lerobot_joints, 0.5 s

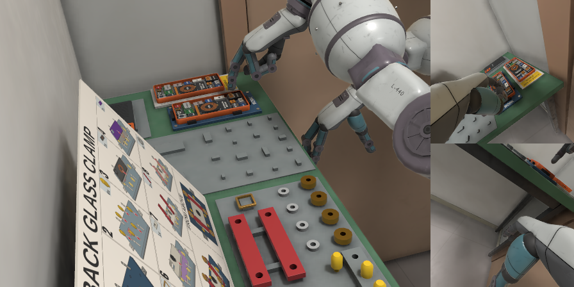R joints -16 13 -15 121 -6 -62 20, 351 -147 677, -9 -2 -100, 100 3 -9, 119, tips 21 -14 152, 30 130 154, 6 130 154. L joints 47 16 -69 116 5 -103 76, 520 -112 903, 0 -2 -100, -99 -12 0, 0, tips 45 -96 117, 40 -136 149, 7 -50 81. Torso joints 553. Base. Camera 585 902 1407, 6 -84 -54, -99 1 -11
{"right_j1.pos": -16.1, "right_j2.pos": 13.0, "right_j3.pos": -14.8, "right_j4.pos": 120.8, "right_j5.pos": -6.3, "right_j6.pos": -61.9, "right_j7.pos": 19.5, "right_grip.pos": 100, "right_thumb_x.pos": 21.3, "right_thumb_y.pos": -13.7, "right_thumb_z.pos": 151.9, "right_index_x.pos": 29.9, "right_index_y.pos": 129.6, "right_index_z.pos": 153.6, "right_middle_x.pos": 5.8, "right_middle_y.pos": 130.3, "right_middle_z.pos": 154.5, "left_j1.pos": 47.1, "left_j2.pos": 16.2, "left_j3.pos": -68.5, "left_j4.pos": 115.6, "left_j5.pos": 4.5, "left_j6.pos": -103.5, "left_j7.pos": 76.0, "left_grip.pos": 0, "left_thumb_x.pos": 44.7, "left_thumb_y.pos": -95.9, "left_thumb_z.pos": 116.9, "left_index_x.pos": 40.5, "left_index_y.pos": -135.9, "left_index_z.pos": 149.3, "left_middle_x.pos": 7.3, "left_middle_y.pos": -50.2, "left_middle_z.pos": 80.5, "t1.pos": 553.1, "forward.pos": 0.0, "left.pos": 0.0, "turn_left.pos": 0.0}

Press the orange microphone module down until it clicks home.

{"right_j1.pos": -16.2, "right_j2.pos": 13.0, "right_j3.pos": -14.8, "right_j4.pos": 120.7, "right_j5.pos": -6.3, "right_j6.pos": -61.8, "right_j7.pos": 19.5, "right_grip.pos": 100, "right_thumb_x.pos": 21.2, "right_thumb_y.pos": -13.5, "right_thumb_z.pos": 151.9, "right_index_x.pos": 30.0, "right_index_y.pos": 129.5, "right_index_z.pos": 153.6, "right_middle_x.pos": 5.7, "right_middle_y.pos": 130.2, "right_middle_z.pos": 154.5, "left_j1.pos": 46.5, "left_j2.pos": 14.5, "left_j3.pos": -68.9, "left_j4.pos": 114.4, "left_j5.pos": 2.1, "left_j6.pos": -107.0, "left_j7.pos": 78.9, "left_grip.pos": 0, "left_thumb_x.pos": 44.9, "left_thumb_y.pos": -96.4, "left_thumb_z.pos": 117.0, "left_index_x.pos": 40.4, "left_index_y.pos": -135.7, "left_index_z.pos": 149.4, "left_middle_x.pos": 7.3, "left_middle_y.pos": -50.2, "left_middle_z.pos": 80.4, "t1.pos": 553.3, "forward.pos": -0.1, "left.pos": 0.0, "turn_left.pos": 0.0}
